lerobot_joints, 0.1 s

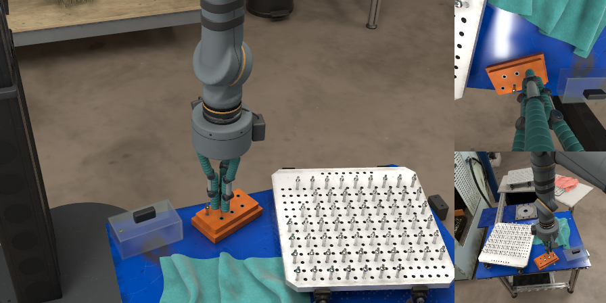R joints 54 12 74 106 -2 1 -29, 282 -419 71, 0 1 -100, -59 -81 0, 7. Torso joints 855. Base. Camera 33 -1279 900, 23 75 -62, 96 -28 1
{"j1.pos": 54.2, "j2.pos": 11.9, "j3.pos": 73.7, "j4.pos": 106.1, "j5.pos": -1.7, "j6.pos": 0.8, "j7.pos": -28.7, "grip.pos": 5, "t1.pos": 854.9, "forward.pos": 0.0, "left.pos": 0.0, "turn_left.pos": 0.0}

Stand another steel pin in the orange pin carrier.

{"j1.pos": 54.1, "j2.pos": 11.8, "j3.pos": 74.1, "j4.pos": 105.6, "j5.pos": -1.6, "j6.pos": 0.9, "j7.pos": -28.7, "grip.pos": 0, "t1.pos": 854.9, "forward.pos": -0.2, "left.pos": 0.0, "turn_left.pos": 0.0}
